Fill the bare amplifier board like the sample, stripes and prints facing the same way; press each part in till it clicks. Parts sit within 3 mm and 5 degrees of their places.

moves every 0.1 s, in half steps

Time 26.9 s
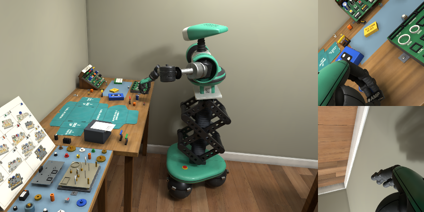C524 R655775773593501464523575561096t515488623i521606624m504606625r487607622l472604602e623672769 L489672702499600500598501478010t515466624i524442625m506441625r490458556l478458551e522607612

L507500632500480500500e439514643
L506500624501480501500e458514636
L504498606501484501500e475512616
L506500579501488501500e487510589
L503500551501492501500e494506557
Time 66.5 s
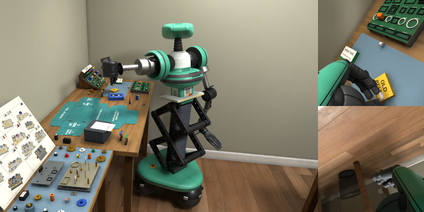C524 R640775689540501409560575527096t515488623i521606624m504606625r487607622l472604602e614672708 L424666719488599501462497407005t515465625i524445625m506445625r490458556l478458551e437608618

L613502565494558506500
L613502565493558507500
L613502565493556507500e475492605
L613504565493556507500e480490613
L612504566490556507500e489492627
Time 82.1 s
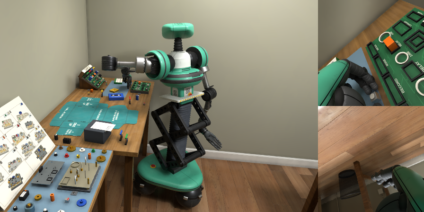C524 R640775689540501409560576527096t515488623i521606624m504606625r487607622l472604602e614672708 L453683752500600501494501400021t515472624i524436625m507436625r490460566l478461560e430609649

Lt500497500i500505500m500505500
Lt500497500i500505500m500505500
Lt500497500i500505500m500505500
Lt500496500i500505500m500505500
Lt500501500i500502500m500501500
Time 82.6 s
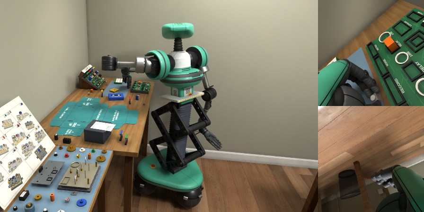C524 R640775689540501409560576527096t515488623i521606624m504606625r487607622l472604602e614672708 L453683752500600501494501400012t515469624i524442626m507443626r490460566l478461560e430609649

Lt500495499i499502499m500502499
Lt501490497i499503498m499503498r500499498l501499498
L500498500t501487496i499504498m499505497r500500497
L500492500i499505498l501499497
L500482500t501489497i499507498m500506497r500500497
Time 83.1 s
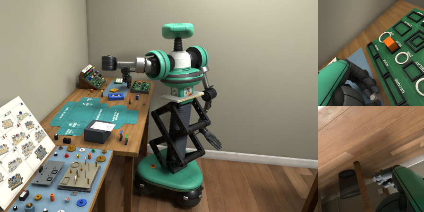C524 R640775689540501409560576527096t515488623i521606624m504606625r487607622l472604602e614672708 L453683752500600501494501400009t515468624i524443625m506444625r490460563l479460557e430609649

L500468500m500506498r500500497l500500498
L500458500r500500497l500500498
L500454500
L500456500i499506498r500500497l500499498
L500472500
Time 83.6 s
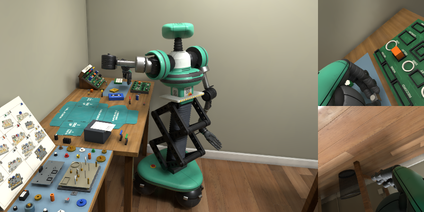C524 R640775689540501409560576527096t515488623i521606624m504606625r487607622l472604602e614672708 L453673752500600501494501400009t515468624i524444625m506444625r491460559l479460554e430606647

Lr499499498l500499498
hold
hold
Lr500499499l500499498
L503496500
L514484503
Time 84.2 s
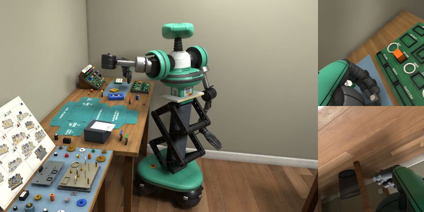C524 R640775689540501409560576527096t515488623i521606624m504606625r487607622l472604602e614672708 L453672752500600501494501400009t515468624i524444625m506444625r490458556l478458551e430605647

L530470507500502500500r500498499
L557468514500504500500e500482525
L579474520503504500500e501484541
L592488524503504500500e500492548
L595502524503504500500e503502557
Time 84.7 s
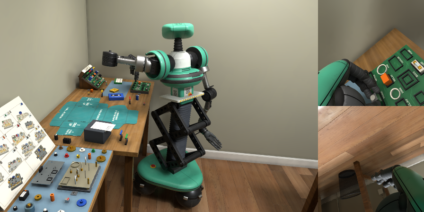C524 R640775689540501409560576527096t515488623i521606624m504606625r487607622l472604602e614672708 L470666756500600502491502400009t515468624i524444625m506444625r490457556l478458550e430602654

L588518523503504500500e504510558
L578528518503504500500e506514554
L554536511
L533530507501502499500
L511522503
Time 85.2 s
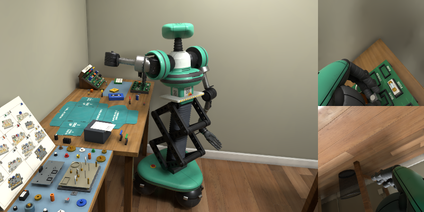C524 R640775689540501409560576527096t515488623i521606624m504606625r487607622l472604602e614672708 L484672759500600503488503401009t515468624i524444625m506444625r490457556l478458550e432606666

L503512500
hold
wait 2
L500502500499498501500
L500506497
L500508497499498501500
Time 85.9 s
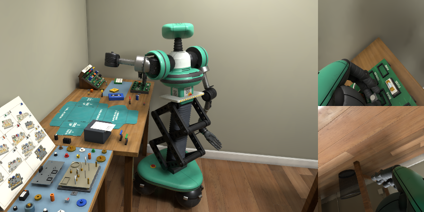C524 R640775689540501409560576527096t515488623i521606624m504606625r487607622l472604602e614672708 L485675759500600503489503401009t515468624i524444625m506444625r490457556l478458550e432607666

hold
L500506500
L500506500
L500506500499494501500
L500502500499490501500
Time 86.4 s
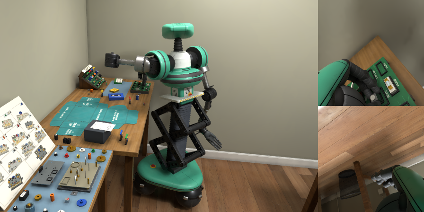C524 R640775689540501409560576527096t515488623i521606624m504606625r487607622l472604602e614672708 L484676759499600502491502400009t515468624i524444625m506444625r490457556l478458550e432608667

L500500500501502501500
L500500500501516501500
L500498500500512500500
L500498500500498500500
hold
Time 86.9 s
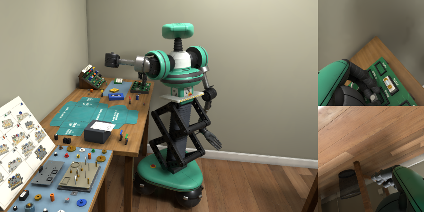C524 R640775689540501409560576527096t515488623i521606624m504606625r487607622l472604602e614672708 L484676759499600502488502401009t515468624i524444625m506444625r490457556l478458550e432608667

L500500500500496500500
hold
hold
hold
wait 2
L499500501
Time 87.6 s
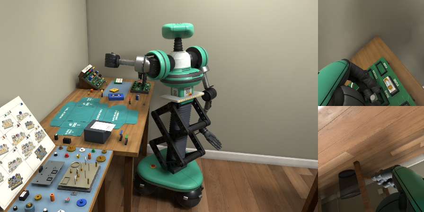C524 R640775689540501409560576527096t515488623i521606624m504606625r487607622l472604602e614672708 L484676759499600502489502401009t515468624i524444625m506444625r490457556l478458550e432608667

L500500500
L503500497
L501500499500494500500
L500500500500490500500
L500500500500502500500e500494500
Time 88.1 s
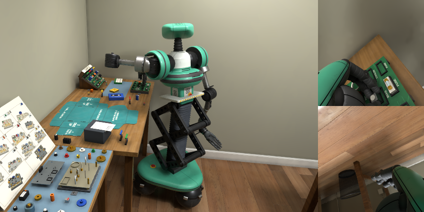C524 R640775689540501409560576527096t515488623i521606624m504606625r487607622l472604602e614672708 L484676759499600502493502400009t515468624i524444625m506444625r490457556l478458550e432609667

L500500500500516500500e499490496
L500500500500512500500
L500500500500498500500
hold
L500500500500496500500
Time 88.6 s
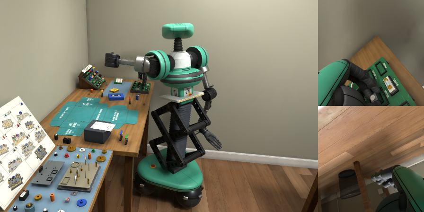C524 R640775689540501409560576527096t515488623i521606624m504606625r487607622l472604602e614672708 L485676759499600503489502401009t515468624i524444625m506444625r490457556l478458550e432608667

hold
hold
Lt501492498i498505498m500504498
Lt500497499i499502499m500501499
Lt500501500i500499500m500499500
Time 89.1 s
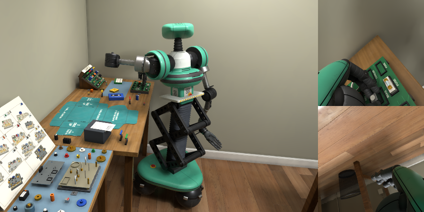C524 R640775689540501409560576527096t515488623i521606624m504606625r487607622l472604602e614672708 L484676759499600502489502401010t515469624i524443625m506443625r490457556l478458550e432608667

Lt500501500i501499500m500499500
Lt500502500i500498500m500498500
Lt500503500i500498500m500498500
Lt500507500i500493500m500493500r500501501l500501501
Lt500509501i500491500m500492500r500501502l501503503
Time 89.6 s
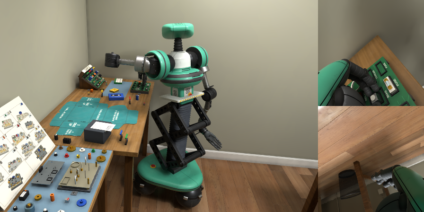C524 R640775689540501409560576527096t515488623i521606624m504606625r487607622l472604602e614672708 L484676759499600502489502401020t515473624i524438625m507438626r490457556l478458551e432608667

Lt500509501r500502506l500501504
Lt500501500r500501504l501502504
L500496500t500496500i499500500r500503504l501501505
L500488500r500501505
L500478500i500501500l500500503
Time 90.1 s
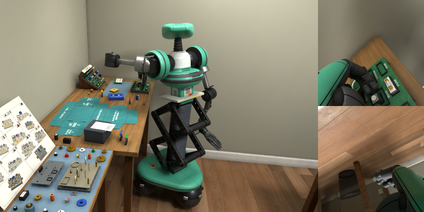C524 R640775689540501409560576527096t515488623i521606624m504606625r487607622l472604602e614672708 L484675759499600502489502401026t515474624i523433625m507433626r490460564l479461558e432608667

L500476500
L501478499l500500501
L500486500r500500501
hold
hold
hold
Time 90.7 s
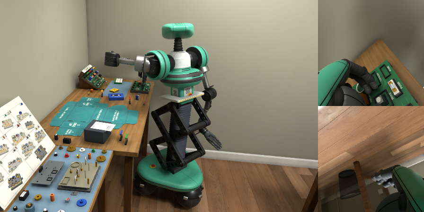C524 R640775689540501409560576527096t515488623i521606624m504606625r487607622l472604602e614672708 L484672759499600502489502401025t515473624i524434625m507433626r490460566l479461559e432606666

Lt500495500i500505500m500506500
hold
Lt500495500i500505500m500506500
Lt500495500i500505500m500506500
Lt500496500i500505500m500506500
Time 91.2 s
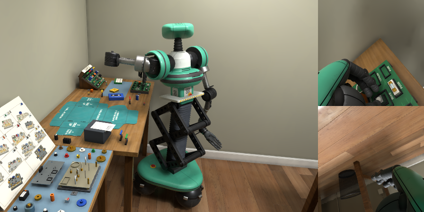C524 R640775689540501409560576527096t515488623i521606624m504606625r487607622l472604602e614672708 L484672759499600502489502401010t515466625i524441626m507442626r490460566l479461559e432606666

Lt500495500i500506500m500506500
Lt500495500i500506500m500506500
Lt500495500i500506500
Lt500495500
Lt500499499m500502499
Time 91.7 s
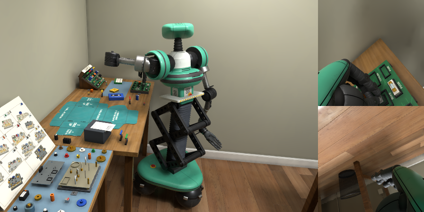C524 R640775689540501409560576527096t515488623i521606624m504606625r487607622l472604602e614672708 L484672759499600502489502401000t516460625i524449626m507449626r490460566l479461559e432606666

L501500499499498499500t500494498i499504499m499503498r500500499l500500499
L500500497494492497500t500490496i498506498m499505497r500500497l500500498
L499504496494490497500t501488496i498506497m499505497l501500497
L499508499t500497499i499502499m500502499r500500497l501499497
L501516499r500500497e500500503
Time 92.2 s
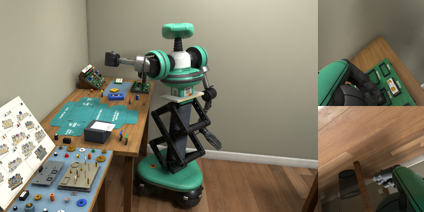C524 R640775689540501409560576527096t515488623i521606624m504606625r487607622l472604602e614672708 L484673758500600500494500400000t515458624i523450625m506450625r490460562l479460556e432606667

L500520500l500499498
L500522500t501495499r500499498
L499532499t501491497i499505498m500504498
L499534499t501489497m500505498r500499498l500499498
L500534500r499499497
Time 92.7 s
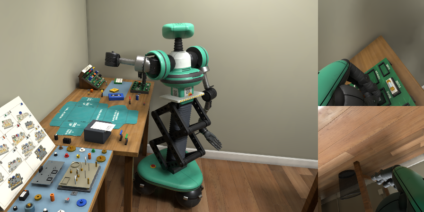C524 R640775689540501409560575527096t515488623i521606624m504606625r487607622l472604602e614672708 L484674759500600501494501400000t515458624i524451625m506450625r490459559l479459553e432606667

L499534501496500499500l500499498
L500534503t501494498i499503499
L500522500m499505498r500499500
L500502497r500500501l500501501
L500482497t501493498m500503498
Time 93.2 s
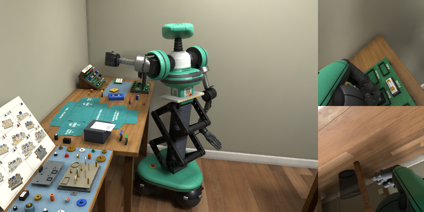C524 R640775689540501409560576527096t515488623i521606624m504606625r487607622l472604602e614672708 L484673758501600499494499400000t515458624i524450625m506451625r490458558l478459553e432606667

L501464499t501492497i499504498m500503498
L501456499t501491497r500499499l501500500
L500464497t501490497i498505498m499504498l501499499
L500478500i498505498r500499498
L499490501l500499499
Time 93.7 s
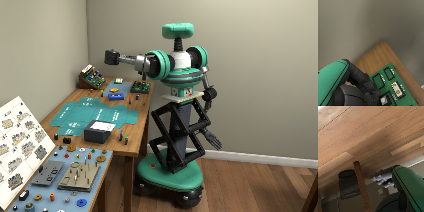C524 R640775689540501409560576527096t515488623i521606624m504606625r487607622l472604602e614672708 L485666758501600500494500400000t515457624i523450625m506451625r490457557l479458552e432603666

Lt501491496l500500499
Ll500500499
Lt500498499i500502499m501501499r500499499
L497500497m500501499r500499500
L477500489t500503500i500497500m500496500r500501502l500501501e494492475
L453500473t500511501i502488501m500488501r500501504l501502505e492492449
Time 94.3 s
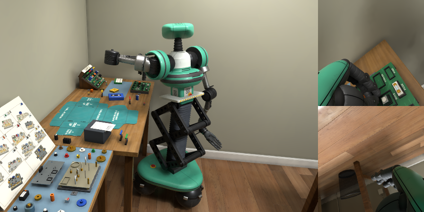C524 R640775689540501409560576527096t515488623i521606624m504606625r487607622l472604602e614672708 L483666757501600499494499400000t515458624i524449625m506449625r490457557l478459551e431602664

L426500458t500517501i501484501m500482501r500502505l500501505e492498424
L408500445i500485500m500485500l500501504e493504402
L395500441t500508500r500500502e500506395
L394502439r500500502l500500502e507508400
L395500441500498500500r500500502
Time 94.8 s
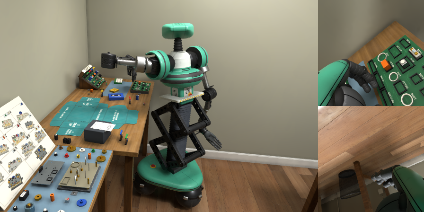C524 R640775689540501409560576527096t515488623i521606624m504606625r487607622l472604602e614672708 L460665745501600500494500400029t515475625i524431625m506431625r490459562l478460557e431603641

L395504441r500500502l501500502
L395502441r500500502
L395504441
L395504441r500501501l500501501
L395504441499500501500r500501501
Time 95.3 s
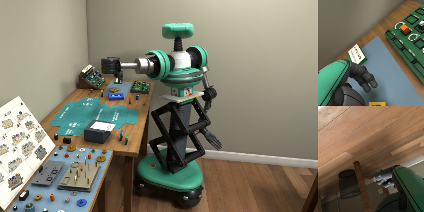C524 R640775689540501409560576527096t515488623i521606624m504606625r487607622l472604602e614672708 L434666730501600500495500400030t515476625i524431625m506430625r490459565l479461559e436606622

L395506441
L395508441499498501500
L395510441
L395510441
L397510442
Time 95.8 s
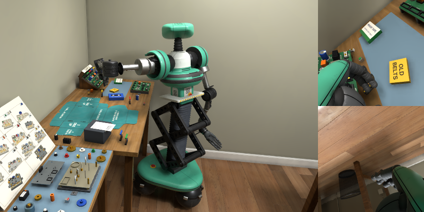C524 R640775689540501409560576527096t515488623i521606624m504606625r487607622l472604602e614672708 L408668716501600500496500400030t515476625i524431625m506430625r490460566l478461560e439608616

L398512443
L402516445e492498514
L411520450e492496517
L431520462
L455520475
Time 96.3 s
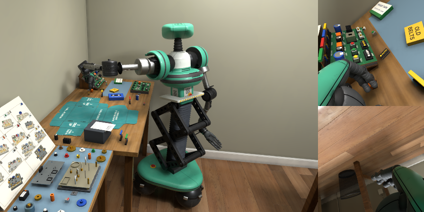C524 R640775689540501409560576527096t515488623i521606624m504606625r487607622l472604602e614672708 L385672703500600500496500400030t515476625i524431625m506430625r490460566l478461560e437608619

L476514487500498500500
L490508496
L499504499
hold
hold
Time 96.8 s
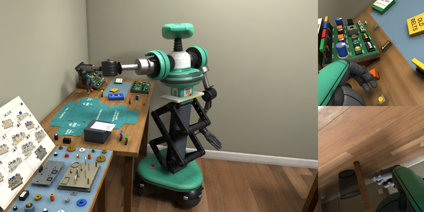C524 R640775689540501409560576527096t515488623i521606624m504606625r487607622l472604602e615672708 L382675701501600500497500400030t515476625i524431625m506430625r490460566l478461560e436609620

hold
hold
hold
L501498501
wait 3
L499520501
L497538503
L497544503499500501500
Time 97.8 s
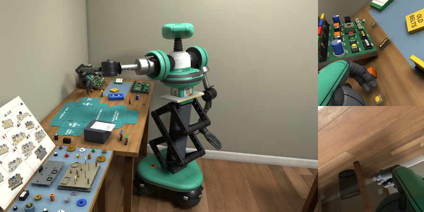C524 R640775689540501409560576527096t515488623i521606624m504606625r487607622l472604602e615672708 L381679702501600500497500400030t515476625i524431625m506430625r490460566l478461560e436609621

L497532500
L500520500
L500510500
L500504500
L500502500
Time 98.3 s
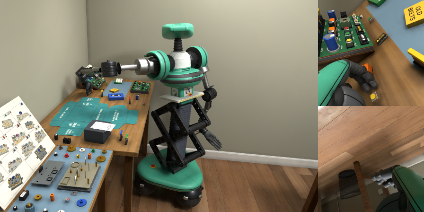C524 R640775689540501409560576527096t515488623i521606624m504606625r487607622l472604602e615672708 L381683702500600500497500400030t515476625i524431625m506430625r490460566l478461560e436611622

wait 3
Lt500495500i500505500m500505500
hold
Lt500495500i500505500m500505500
Lt500495500i500505500m500505500
Lt500496500i500505500m500505500
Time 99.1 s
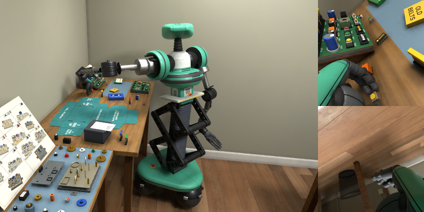C524 R640775689540501409560576527096t515488623i521606624m504606625r487607622l472604602e615672708 L381683702500600500497500400018t515470625i524437625m506437625r490460566l478461560e436611623

Lt500495500i500505500m500505500
Lt500495500i500505500m500505500
Lt500500499i499502500m500505500
Lt500497499i499502499m500501499
Lt501491497i499503498m500502498r500500499l501499499
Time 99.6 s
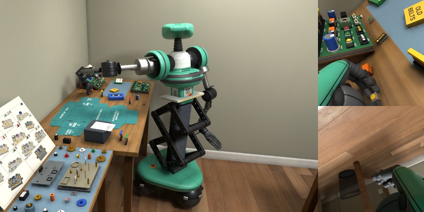C524 R640775689540501409560576527096t515488623i521606624m504606625r487607622l472604602e615672708 L381683702500600500497500400011t515468625i524441626m506442626r490460566l478461560e436611623

Lt501487496i499504498m500503498r500500497l501500497
Lt501489497i499505499l501500497
L500496500r500500497l501500497
L500488500t502493498i499507498r500500497l501500497
L500476500r500500497
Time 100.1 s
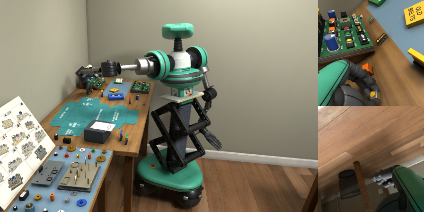C524 R640775689540501409560576527096t515488623i521606624m504606625r487607622l472604602e615672708 L381683702500600500497500400006t514463624i524441626m506443625r490460562l479461556e436610622

L500462500r500500497l500500498
L501454501
L500452500t503492498r500499497l500499498
L500464500
L500480500
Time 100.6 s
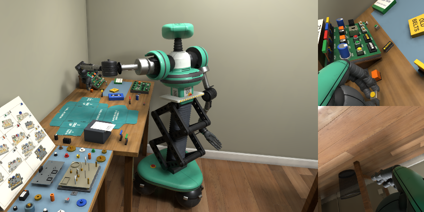C524 R640775689540501409560576527096t515488623i521606624m504606625r487607622l472604602e615672708 L381672702499600500497500400006t514464624i524441626m506443624r491459557l479460552e436609620

Li498507498r499499499l500499499
Li498508497
Lt503491497i498509497m500503499r499499499
L504498501t503490497r500498499l500499499
L524488507501508499500
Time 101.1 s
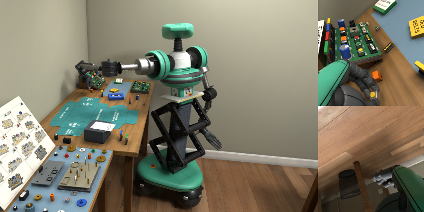C524 R640775689540501409560576527096t515488623i521606624m504606625r487607622l472604602e615672708 L381672702500600500497500400006t514464624i524441626m506444624r490458556l478459551e437608620

L551476517501518499500
L586472527500532497500
L613476537497542497500
L629484541499548496500e501492496
L632488541500548494500e497490506
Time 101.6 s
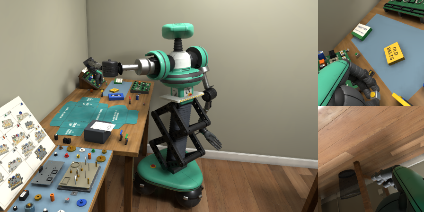C524 R640775689540501409560576527096t515488623i521606624m504606625r487607622l472604602e615672708 L400667707501600499474499403006t514464624i524441626m506444624r490457556l478458551e438608617

L632492541500550494500
L633496540500550494500
L633502542500550494500t504490497
L632502541500548494500
L632504541503548494500
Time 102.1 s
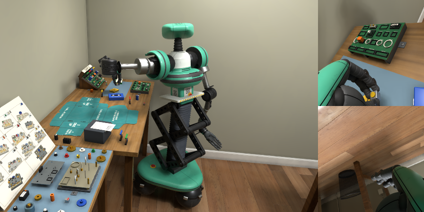C524 R640775689540501409560576527096t515488623i521606624m504606625r487607622l472604602e614672708 L436666718504600497433501426006t514464624i524441626m506444624r490457556l478458551e435607623

L632506541503548494500e480496559
L632510541503548494500e479494572
L629512541503548494500
L622518537501546493500
L610520534501540496500
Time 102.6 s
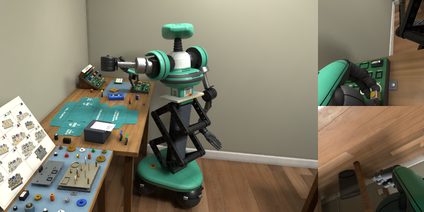C524 R640775689540501409560576527096t515488623i521606624m504606625r487607622l472604602e615672708 L469669728507600497409505459006t515464624i524441626m506444624r490457556l478458551e430607641

L583524527501530496500
L558524518503520497500
L528520508503510497500e501504527
L511510503501504499500
hold
